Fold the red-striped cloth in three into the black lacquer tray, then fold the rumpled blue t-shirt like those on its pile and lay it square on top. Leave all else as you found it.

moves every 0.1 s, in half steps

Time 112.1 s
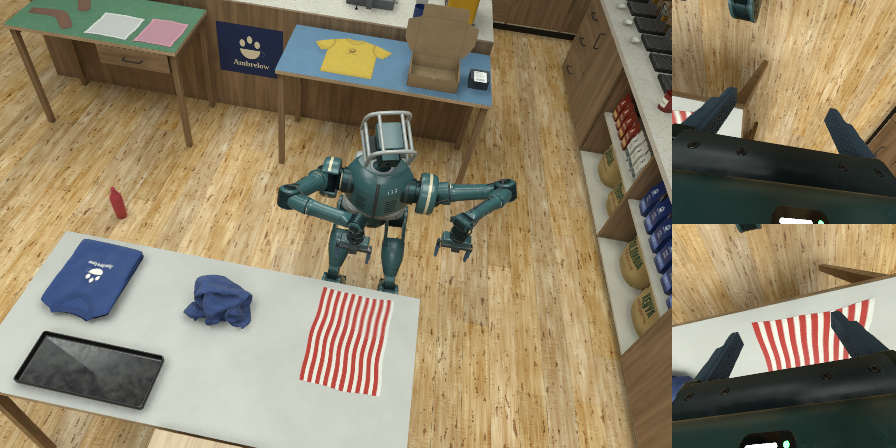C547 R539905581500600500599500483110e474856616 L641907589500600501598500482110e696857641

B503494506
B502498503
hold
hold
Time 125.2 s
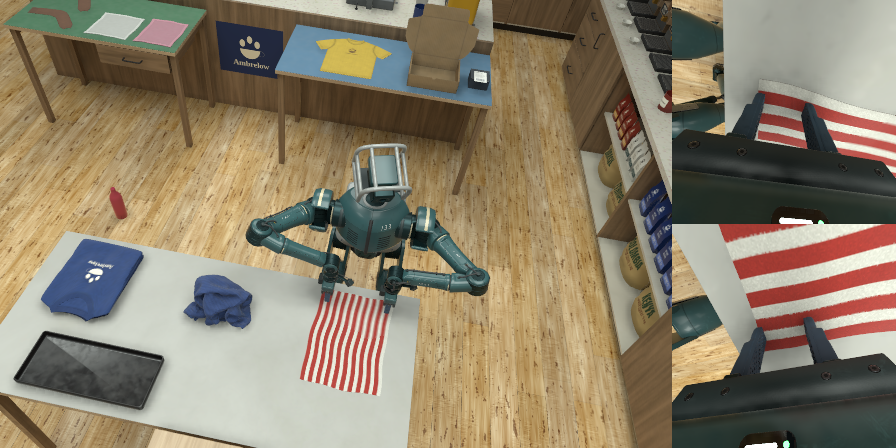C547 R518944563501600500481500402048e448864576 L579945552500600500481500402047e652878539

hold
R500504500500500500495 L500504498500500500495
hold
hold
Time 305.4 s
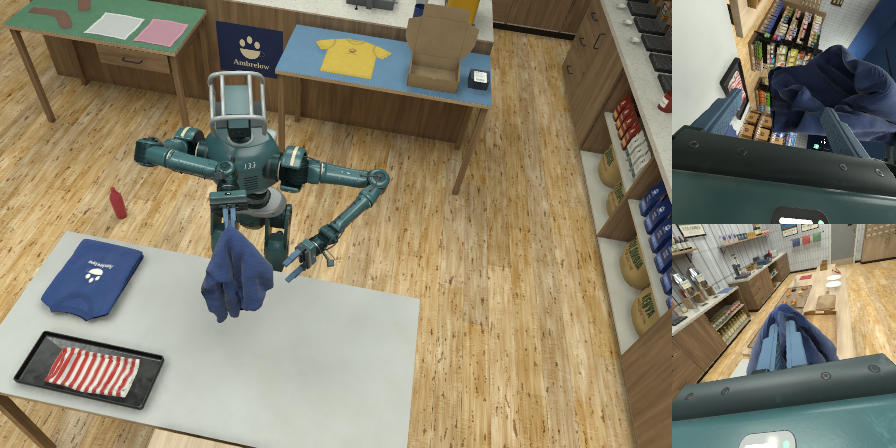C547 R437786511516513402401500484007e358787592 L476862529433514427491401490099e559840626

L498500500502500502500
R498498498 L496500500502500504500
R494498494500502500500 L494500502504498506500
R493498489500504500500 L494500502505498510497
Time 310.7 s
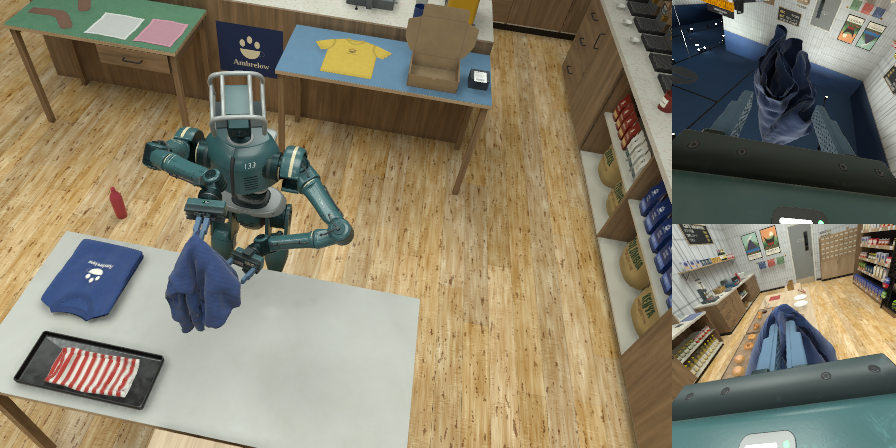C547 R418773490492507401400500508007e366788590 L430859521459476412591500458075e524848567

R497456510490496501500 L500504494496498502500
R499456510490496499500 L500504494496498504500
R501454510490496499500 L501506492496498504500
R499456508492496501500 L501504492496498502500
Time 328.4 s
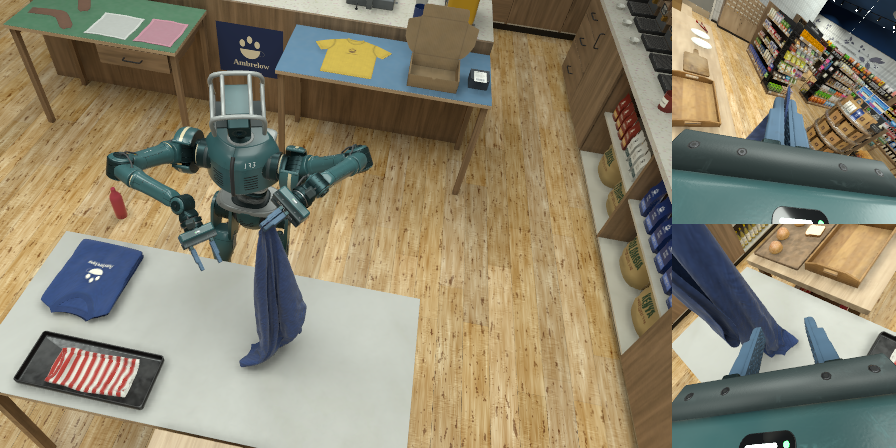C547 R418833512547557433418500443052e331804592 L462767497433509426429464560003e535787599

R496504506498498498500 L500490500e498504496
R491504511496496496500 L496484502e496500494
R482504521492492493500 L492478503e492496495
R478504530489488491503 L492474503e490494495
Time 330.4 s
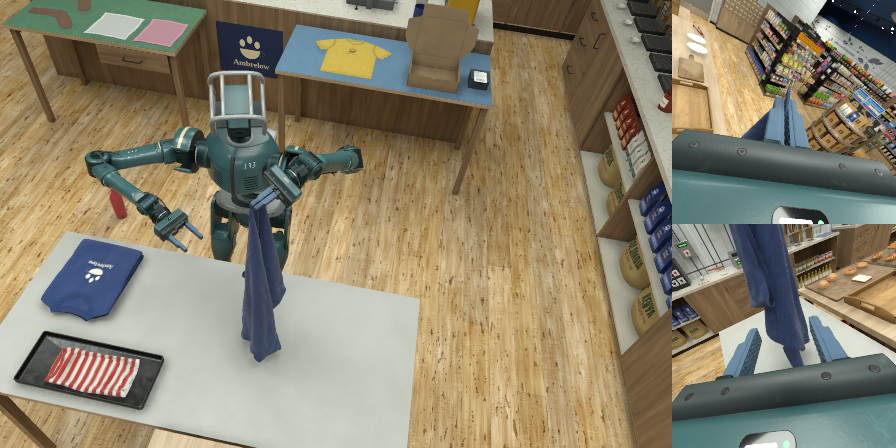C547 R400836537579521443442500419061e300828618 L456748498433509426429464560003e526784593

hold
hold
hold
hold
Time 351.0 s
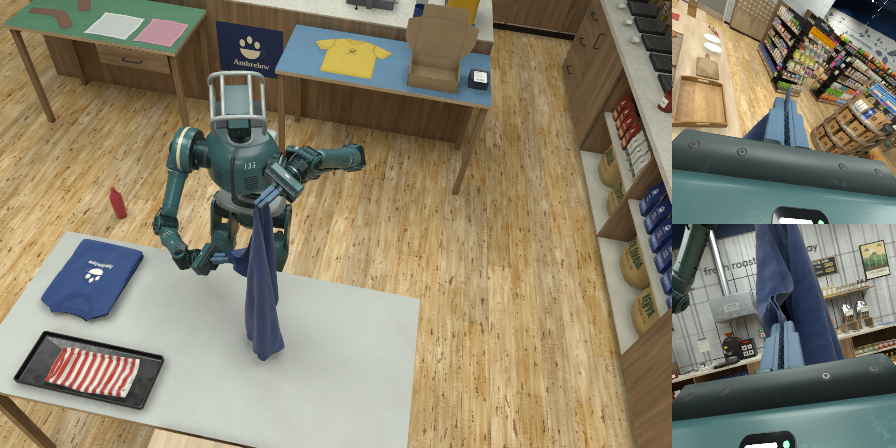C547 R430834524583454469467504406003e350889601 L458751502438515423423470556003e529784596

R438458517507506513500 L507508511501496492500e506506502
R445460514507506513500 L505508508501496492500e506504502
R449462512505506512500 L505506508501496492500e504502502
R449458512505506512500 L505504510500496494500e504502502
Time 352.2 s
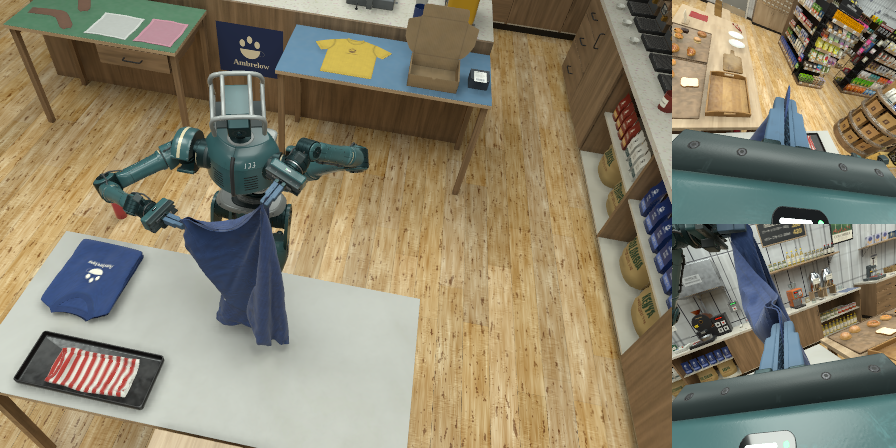C547 R397806531586485452452506413003e305845610 L462755508448526419415482549003e532786597

R457446509509506515500 L505506508500496494500e504504500
R461450507509506515500 L505506508500496494500e504504500
R467452506507508513500 L505506508500496494500e502504498
R471452506507508513500 L505508508501496492500e502506498
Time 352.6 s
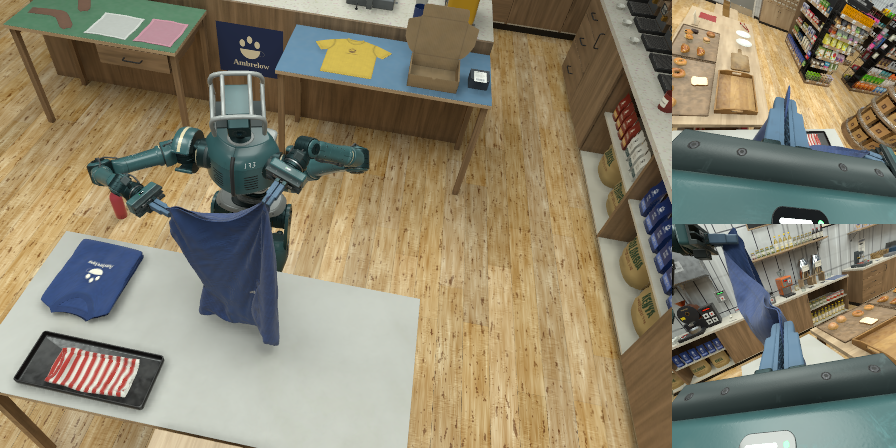C547 R388795533584497447447506416003e302832614 L463757510451529417413486547003e533787597

R473452506507506515500 L505508508501496492500e502504498
R473450506507506515500 L505508508501496492500e504504498
R475448506507508515500 L505508510501496492500e504504500
R476450504509508515500 L507510511501496492500e504504500
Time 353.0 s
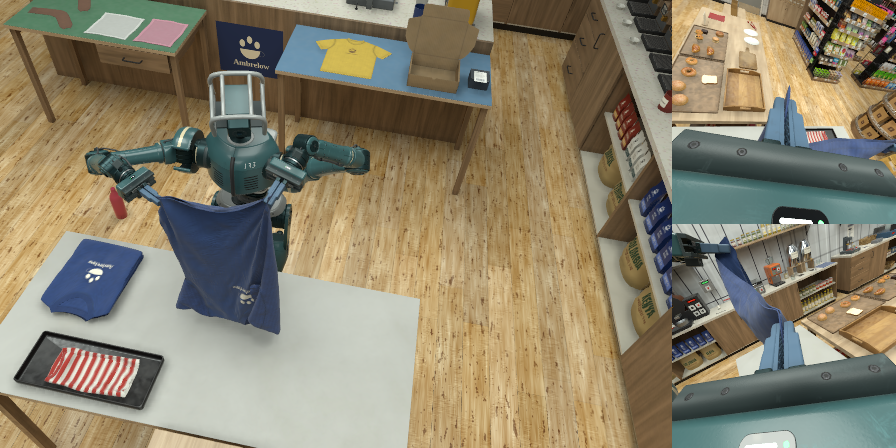C547 R382783534581511442441504419003e302821616 L464759512456532416410491544003e533788597

R476448504509508515500 L507510511501496492500e504504500
R477450506509508515500 L505510508503496492500
R479454506507508515500 L505510508503496492500
R480456504507506515500 L505508508500496494500
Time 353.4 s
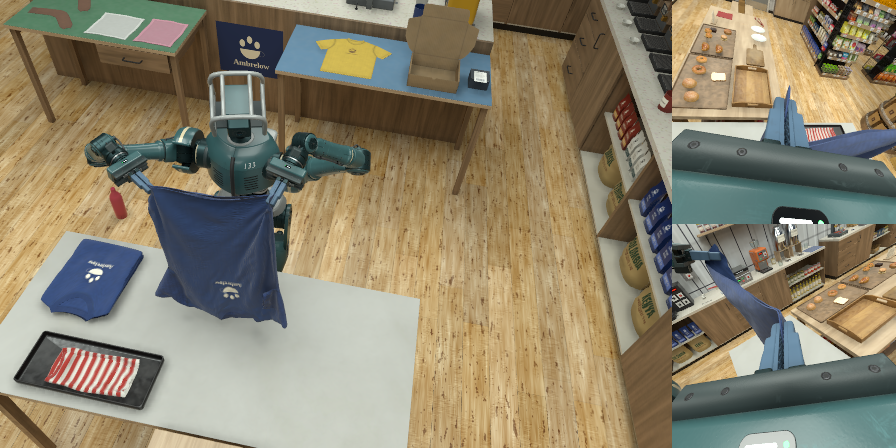C547 R377772535575524438436502423003e306811615 L465761514460536415409496541003e534788597

R482458505507506513500 L505506508500496494500e502506498
R488466503505506510500 L506506506500498494500e501508492
R490472501503506508500 L504506504500498494500e500506494
R490480501 L502504504
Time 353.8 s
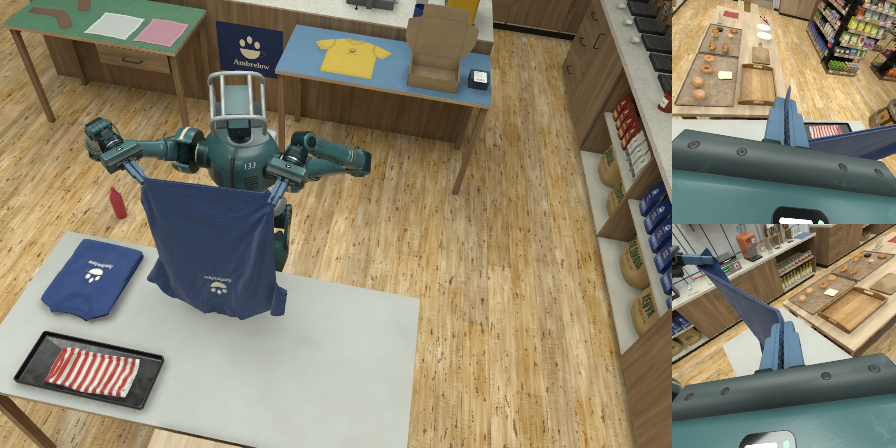C547 R374765536571532437433501426003e310803614 L467762515463537415408499539003e534790596

R494486504502502502500 L500502502500498498500
hold
hold
hold
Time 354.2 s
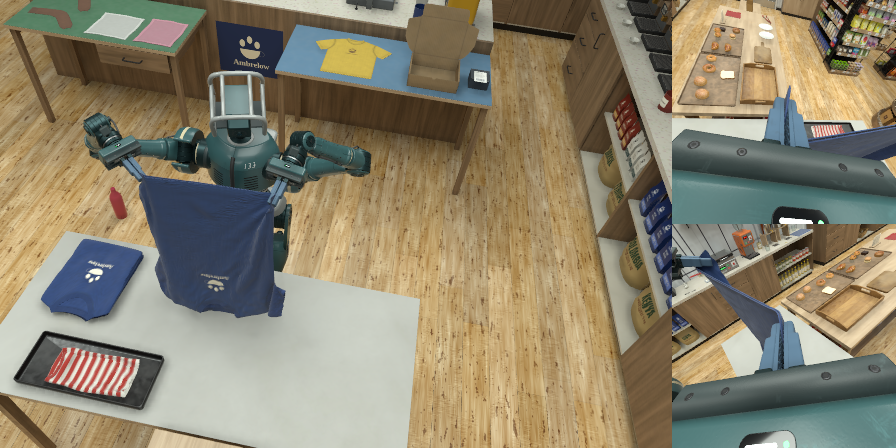C547 R373763536569534436432500427003e311801614 L467763515465538414408500538003e534789596

hold
hold
hold
hold
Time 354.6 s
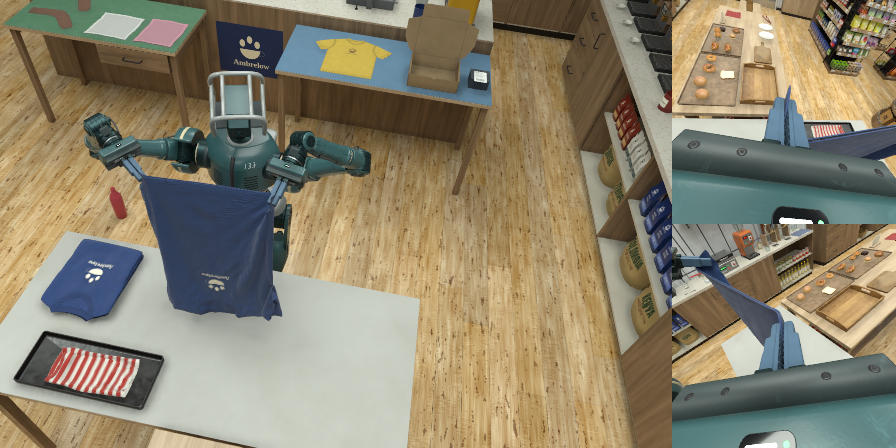C547 R373763536569534436432500427003e311801614 L467763515465538414408500538003e534789596

hold
hold
hold
hold
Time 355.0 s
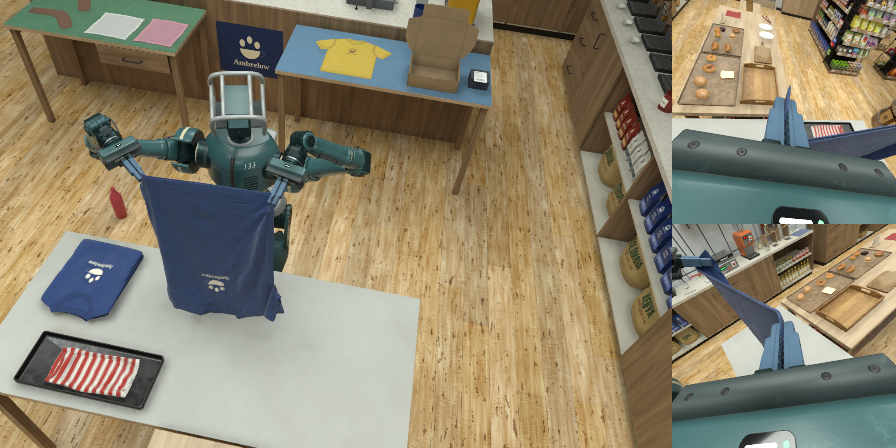C547 R373763536569534436432500427003e311801614 L467763515465538414408500538003e534789596

hold
hold
hold
hold
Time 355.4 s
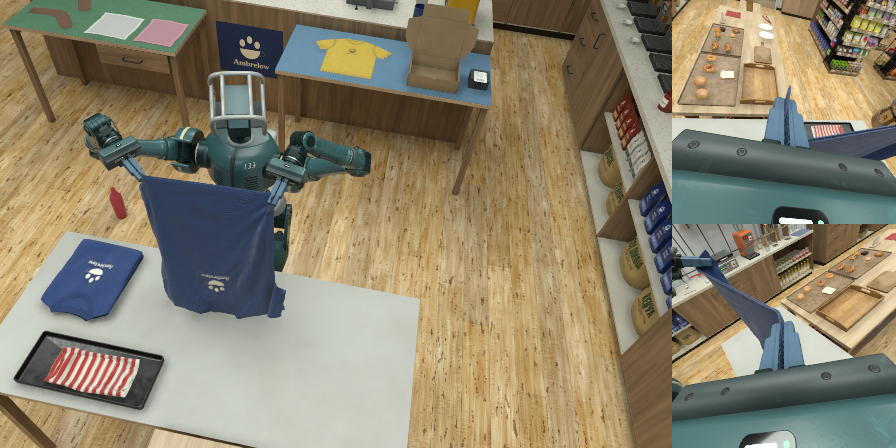C547 R373763536569534436432500427003e311801614 L467763515465538414408500538003e534789596

hold
hold
hold
B499502499
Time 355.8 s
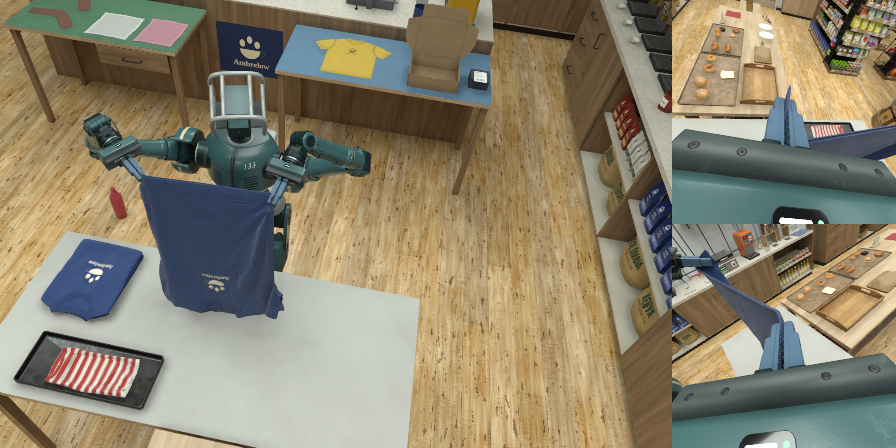C547 R373763536569534436432500427003e311801614 L467763515465538414408500538003e534789596

B498505498
B497509497
R502498500 L504500502 B496513496
B495517494
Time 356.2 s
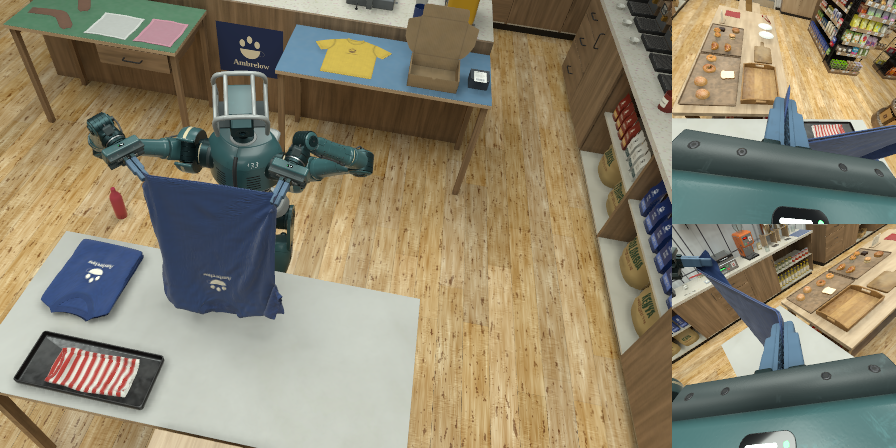C547 R374763537569534436432500427003e314801615 L468763516464538415408500539003e538789596

B494521493
B493523492
B493526491
B492529490
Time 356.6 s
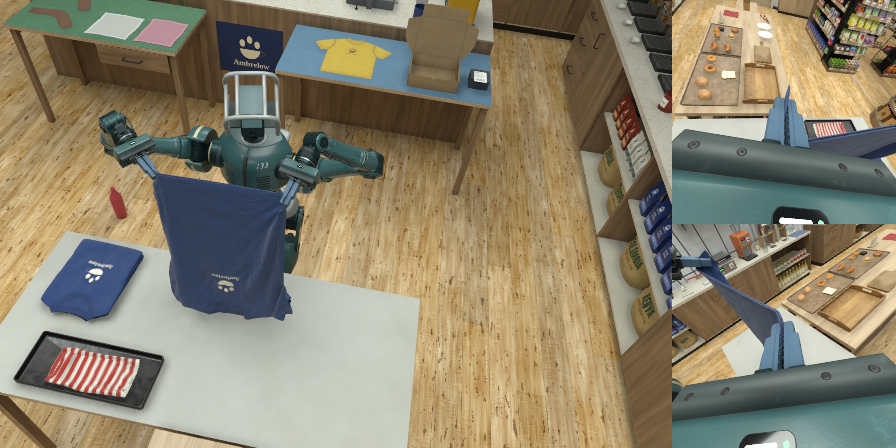C547 R383762540567534434430500429003e324801619 L476763516462538416409500541003e547789594

B491531489
B490533489
B489535488
B489537487
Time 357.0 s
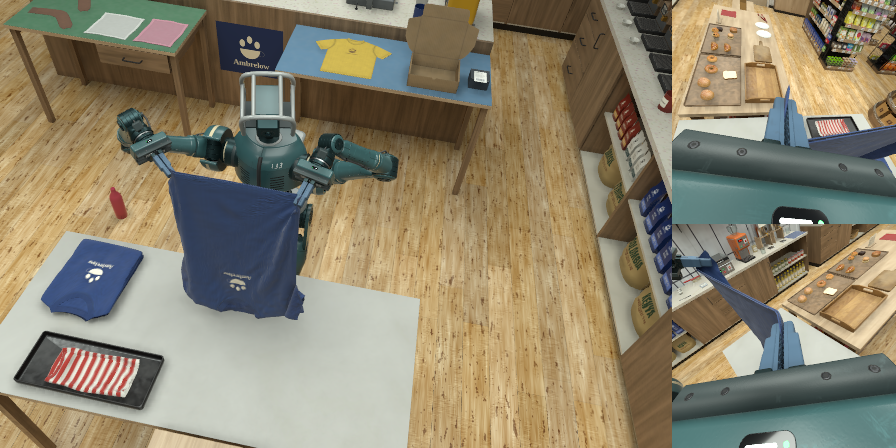C547 R392762542565534432428500431003e337801624 L485763516459538417410500544003e559789592

B489537487
B489538487
B489538487
B489539487
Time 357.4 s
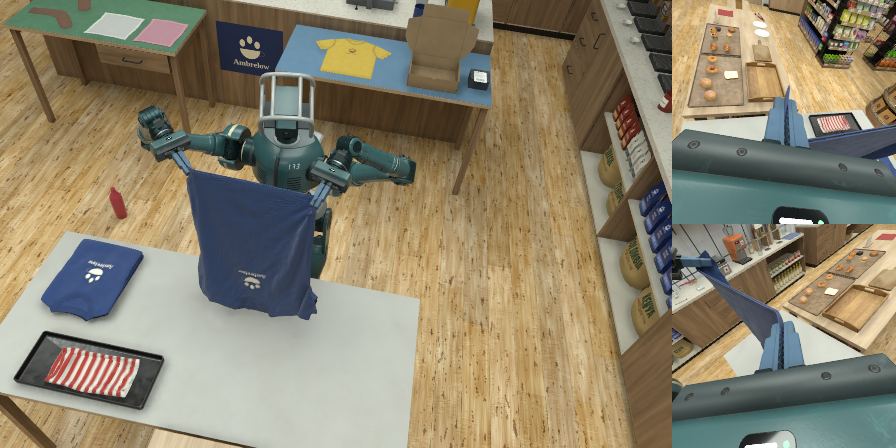C547 R407762546562534429425500434003e354801629 L498763515456538419412500548003e574789588

B489538487
B489537487
B489536487
B490535488
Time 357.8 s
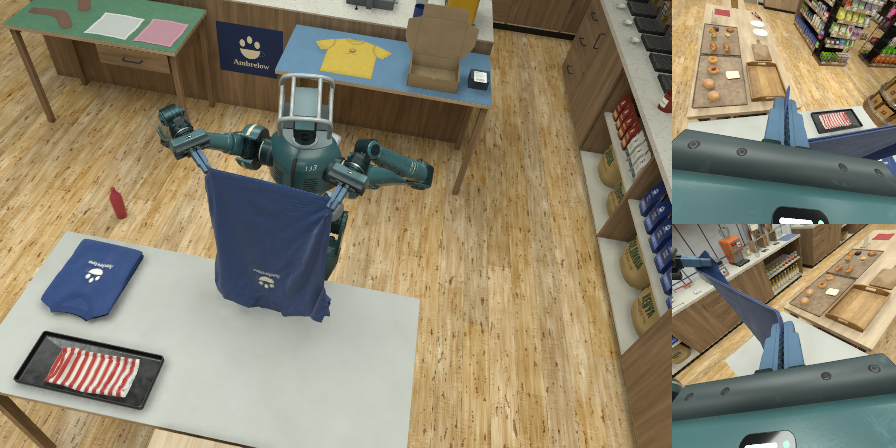C547 R419762548559534427422500437003e370801634 L509763514453538420414500551003e588789584

B490533489
B491531490
B492529490
B492526491
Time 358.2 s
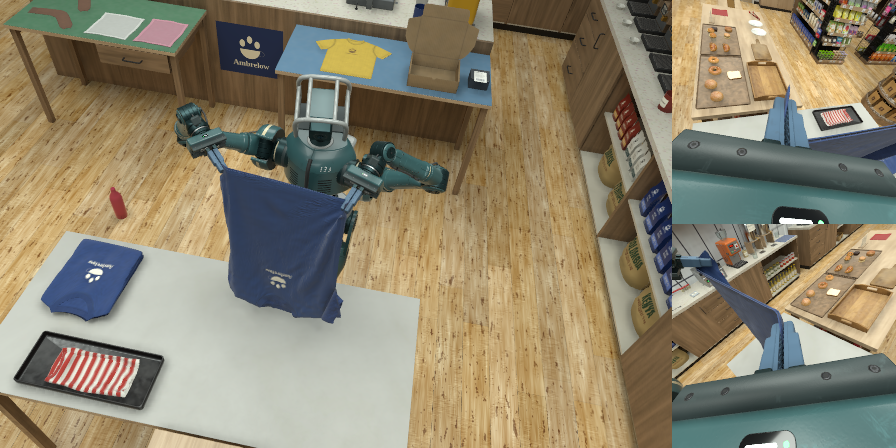C547 R430762550557534425420500440003e383801637 L519763513450538422416500554003e600789580

B493523492
B494520493
B495516494
B496513495
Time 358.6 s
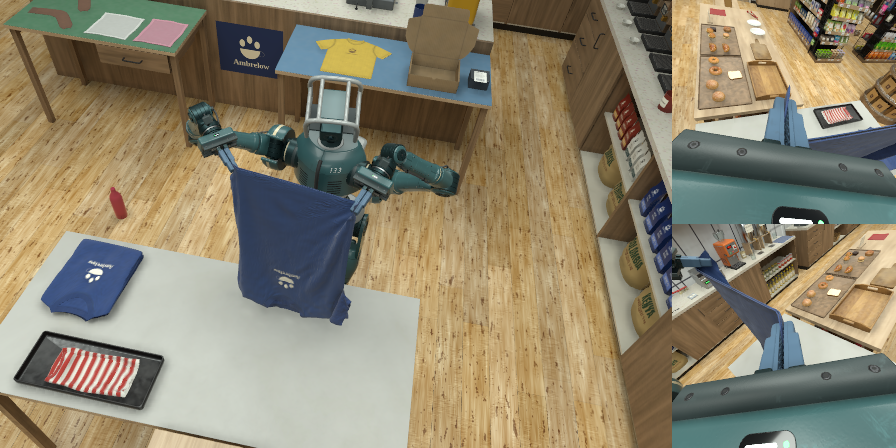C547 R438762551555534424419500442003e392801639 L526763512448538423417500556003e608789577

B497509497
B498505498
hold
hold
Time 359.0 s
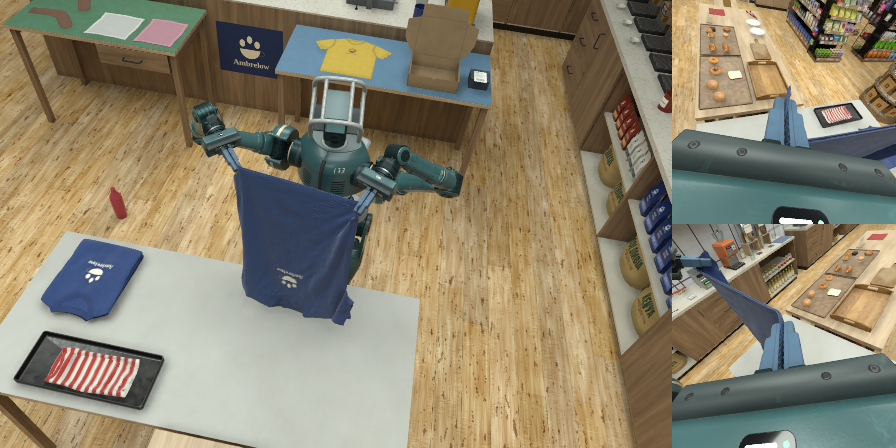C547 R440762551554534423418500442003e395801640 L527763511448538423417500556003e610789576

hold
hold
hold
hold
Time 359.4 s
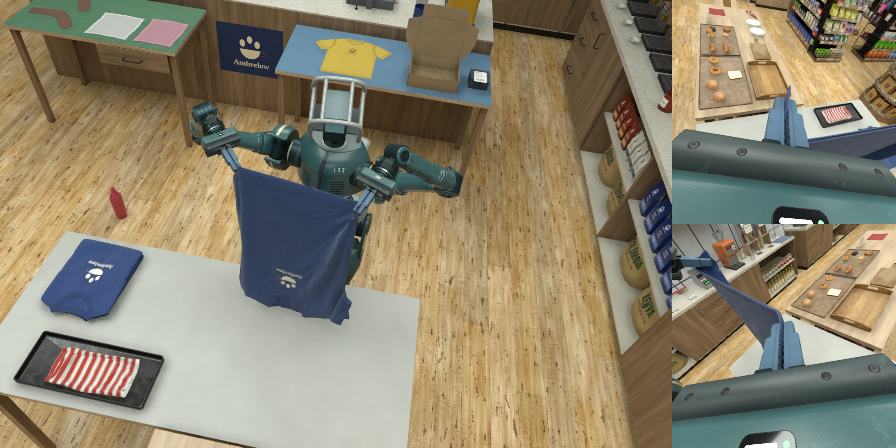C547 R439762551555534423418500442003e395801639 L527763511448538423417500556003e610789576

hold
hold
hold
hold
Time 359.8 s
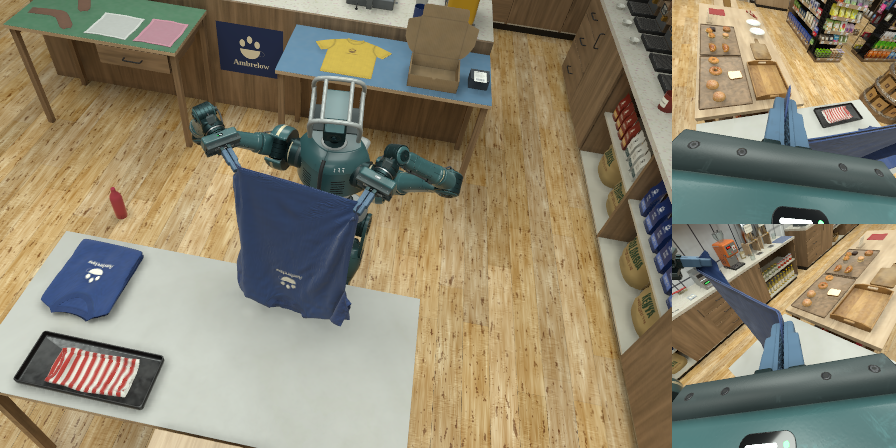C547 R439762551555534423418500442003e395801639 L527763511448538423417500556003e610789576

hold
hold
hold
hold
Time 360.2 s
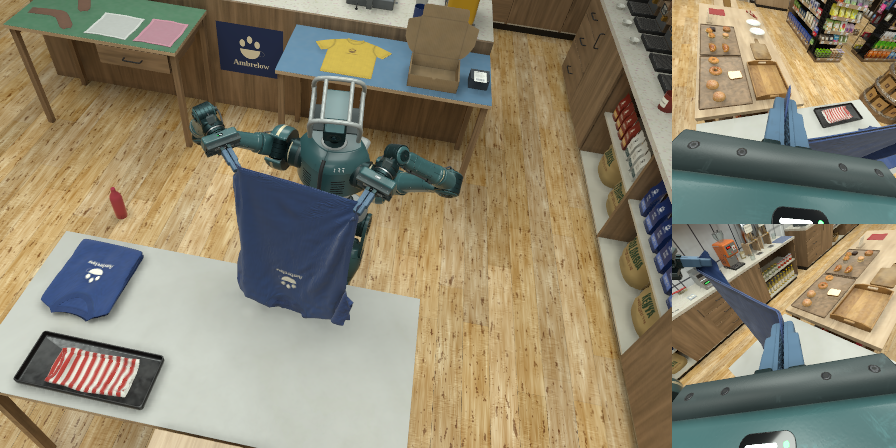C547 R439762551555534423418500442003e395801639 L527763511448538423417500556003e610789576

hold
hold
hold
hold
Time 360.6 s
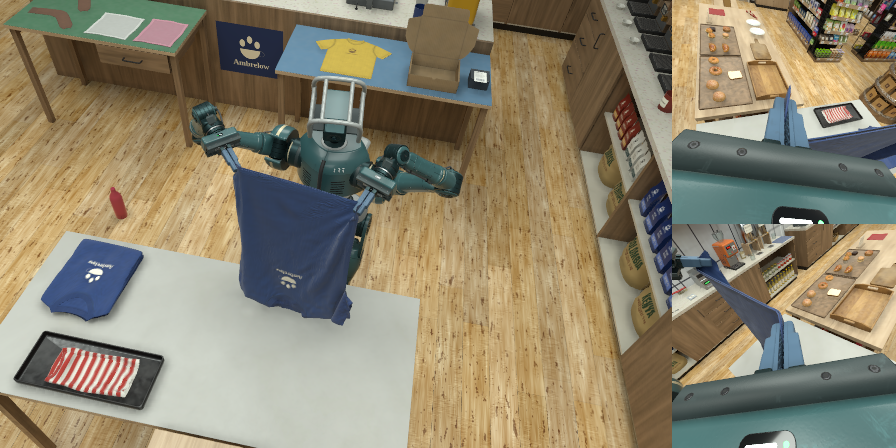C547 R439762551555534423418500442003e395801639 L527763511448538423417500556003e610789576

hold
hold
hold
hold
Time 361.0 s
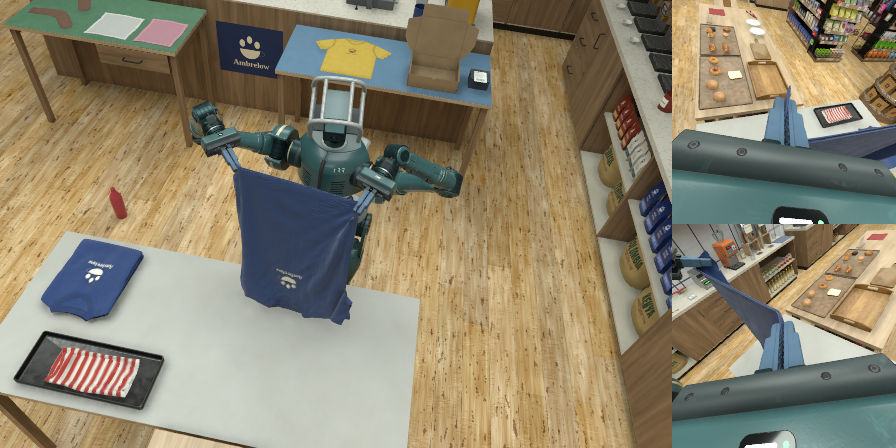C547 R439762551555534423418500442003e395801639 L527763511448538423417500556003e610789576

hold
hold
hold
hold
hold
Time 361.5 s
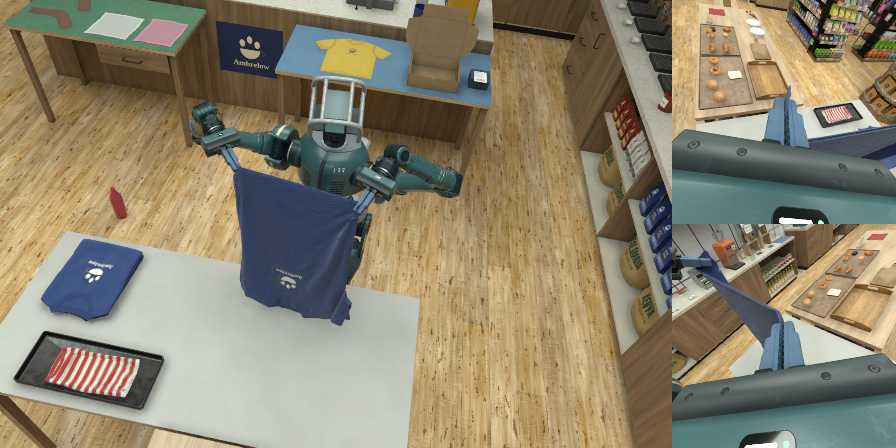C547 R439762551555534423418500442003e395801639 L527763511448538423417500556003e610789576

R508500503 L504500494
R518500505 L509500489
R529500508500498500500 L514500479
R541500511 L520502469498498500500
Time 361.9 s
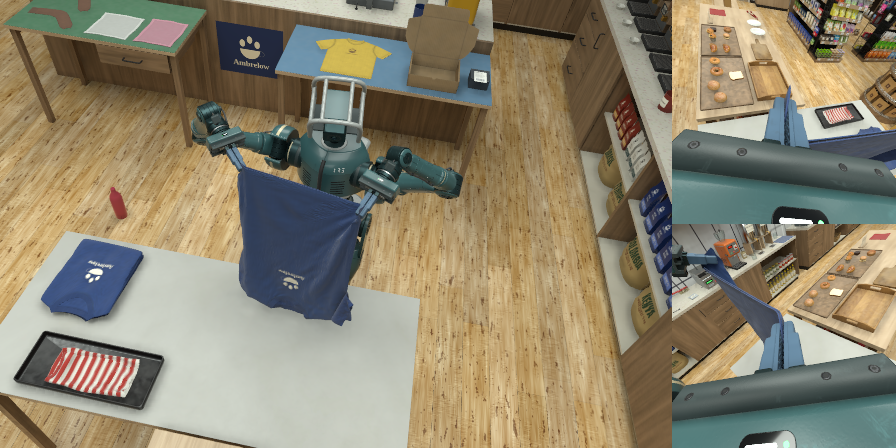C547 R444763552555534424419500441003e395801640 L529763508448538423417500556003e610790576

R555502516498498500500 L525502460498498502500
R565502517498496498500 L530502454
R573502518498496498500 L532502450
R577500518498496500500 L532502446498498500500
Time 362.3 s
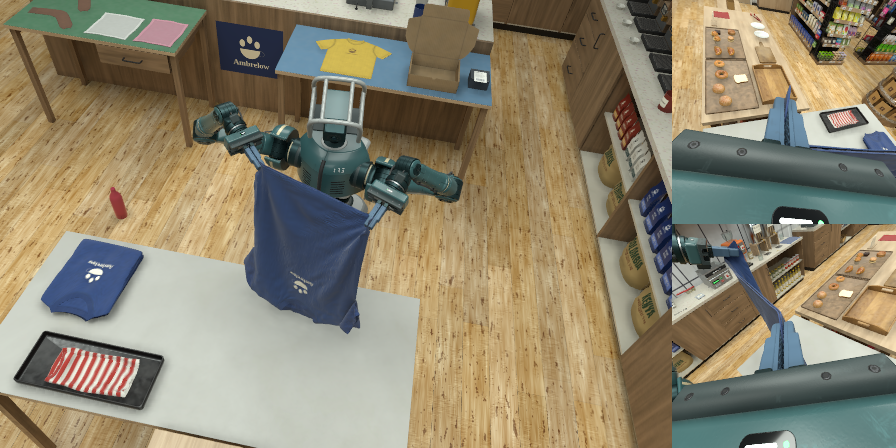C547 R456763556557533424420500440003e396800640 L535764499448537423417500556003e610793574

R579500518498496500500 L532502446496498502500
R581502518498496498500 L532502448498498502500
R581502514498496498500 L532502452498498502500
R575502512498494500500 L527500456498498502500
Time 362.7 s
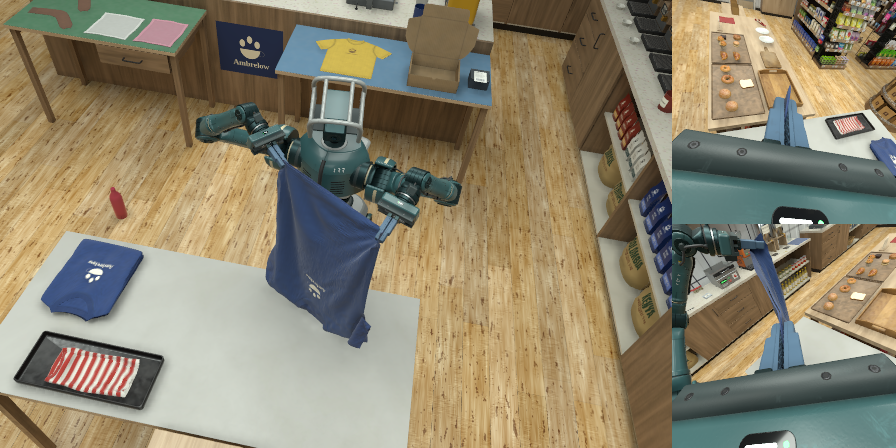C547 R476763560560531426422500437003e399796637 L543764487449535421416500554003e610795571

R573502510498494500500e523476488 L525502458498498502500
R574502508500496498500e525474488 L523500460496498502500
R578500506498494498500e529474482 L525500460496496502500
R584500504498494498500 L525500460496496502500
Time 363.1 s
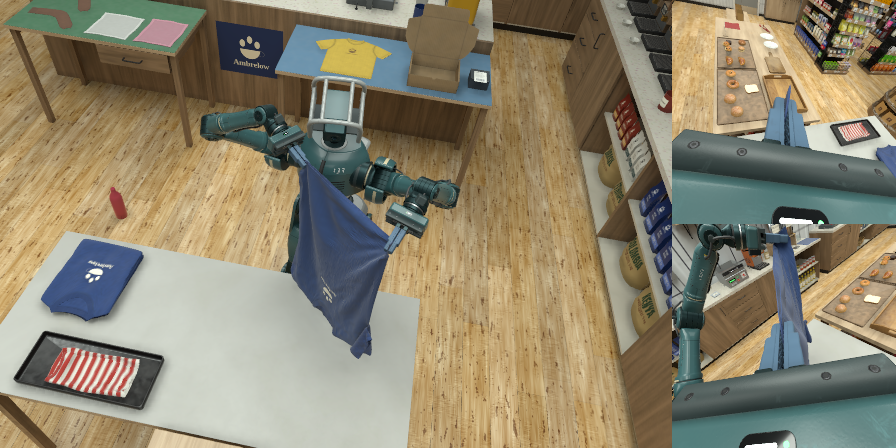C547 R493764561563530428425500434003e405790634 L548764478450532420415500553003e608796569

R586500505498494498500 L525500458496496502500
R586502505498494498500 L525500460496496502500
R588502503498494498500 L523500462496496502500
R588500501496494498500 L521500462496496502500e488500493
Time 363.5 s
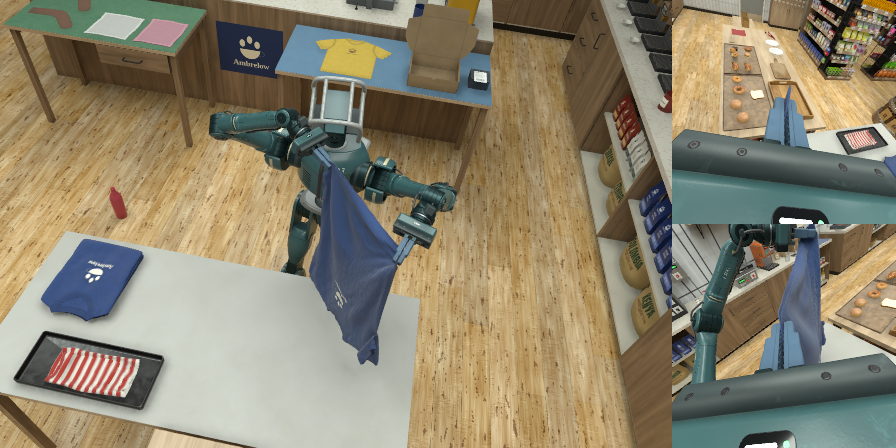C547 R510764562566529430427500431003e414784629 L553765470452530418414500551003e605797566

R584500499496494498500 L521500465496496502500e490498493
R582502498498494498500 L519500467496496502500e488500493
R578502498498494498500 L514500471496498502500
R575502496 L510500475496498502500
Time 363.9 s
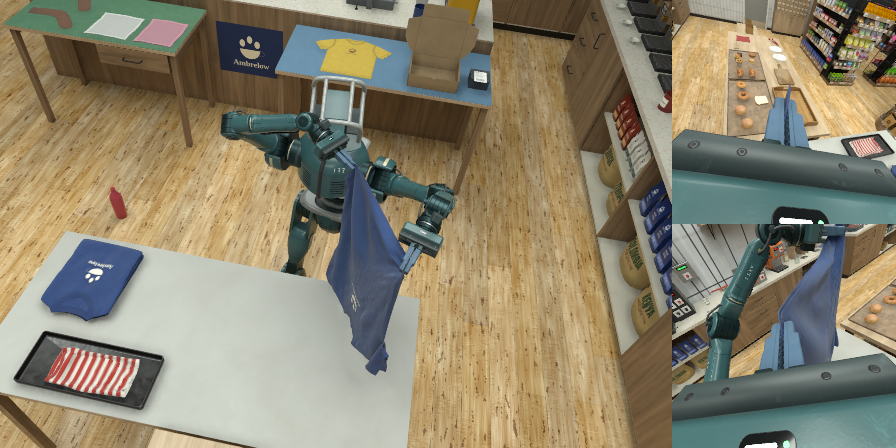C547 R530765561569526433431500428003e425779624 L557765462453527416413500549003e602796565

R573502492498496500500 L508502479498498502500
R573504492 L508502481498498502500
R573504490498496498500 L508502481496498502500
R577504490 L506504480496496502500
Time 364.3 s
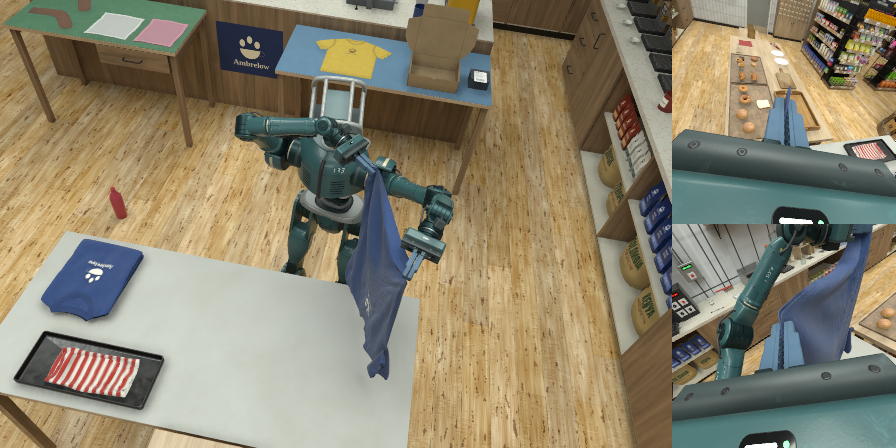C547 R546766559571526435432500426003e438776619 L558765457454524414412500547003e600797563

R577506490 L505506482
R577506490498498500500 L505506482498498502500
R573506490498496498500 L505506484
R571506489 L503506484498498500500
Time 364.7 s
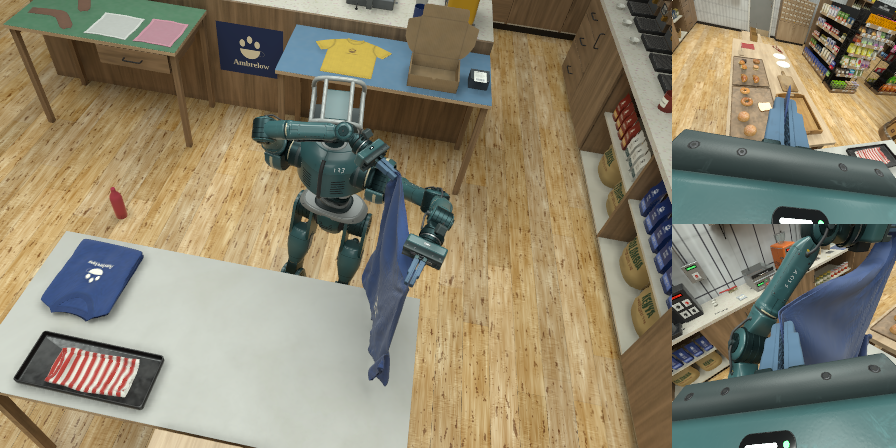C547 R563767556573525436434500425003e453775616 L559767454455523414411500546003e598798561

R565506489 L503504486
R559504493500498500500 L503504488498498502500
R549504494 L503504492
R541504493 L503504492498498500500
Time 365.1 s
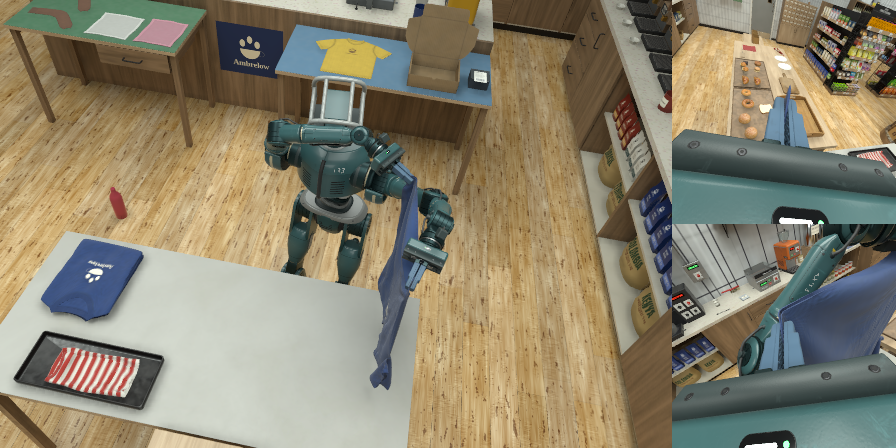C547 R575769555573525437434500424003e466777614 L560768451456522413411500545003e597798560

R528502496 L502502494
R516500499498498500500 L500500496498500500500
R506498500
R502500500
